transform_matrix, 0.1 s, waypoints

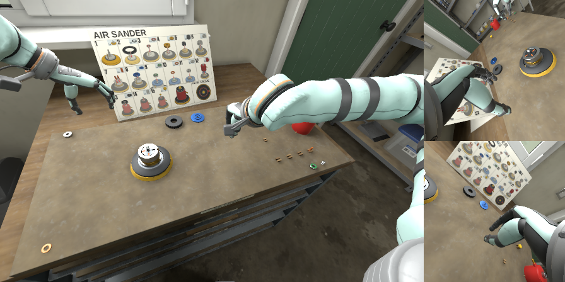R 487 -227 144, 8 0 -100, 99 -9 8, 5, tips 13 27 105, 13 52 105, 5 36 63. L 649 100 166, 0 0 -100, -17 99 0, 62, tips 12 -2 105, 20 -76 105, 5 -77 106. Base. Head -21 36. Camera 195 -32 477, 60 -29 -74, -35 -93 8
right matrix: 0.085 0.994 0.076 0.487 0.996 -0.085 0.002 -0.227 0.008 0.075 -0.997 0.144; gripper: 0.005; thumb: 0.013 0.027 0.105; index: 0.013 0.052 0.105; middle: 0.005 0.036 0.063
left matrix: -0.985 -0.172 -0.004 0.649 -0.172 0.985 0.001 0.100 0.003 0.002 -1.000 0.166; gripper: 0.062; thumb: 0.012 -0.002 0.105; index: 0.020 -0.076 0.105; middle: 0.005 -0.077 0.106
base: 0.000 0.000 0.000
head: -0.369 0.621

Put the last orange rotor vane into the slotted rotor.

right matrix: 0.049 0.996 0.073 0.458 0.999 -0.049 0.001 -0.350 0.004 0.073 -0.997 0.135
left matrix: -0.985 -0.172 -0.003 0.649 -0.172 0.985 0.002 0.101 0.003 0.002 -1.000 0.166; gripper: 0.063
base: 0.000 0.001 0.001
head: -0.364 0.620
